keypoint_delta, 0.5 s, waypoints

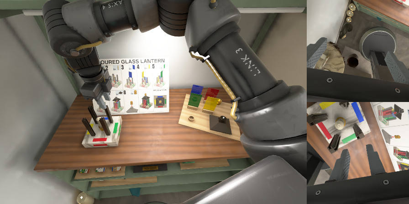R -192 340 356, -1 99 13, 17 -13 98, 32. L -343 132 49, -12 99 12, 97 9 24, 110. Base. Head -21 44. Camera 539, 0 69 72, 100 0 0

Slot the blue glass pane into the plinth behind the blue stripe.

R690498536490496558498474551 L501500500499500500499499500 B500500500 E501500
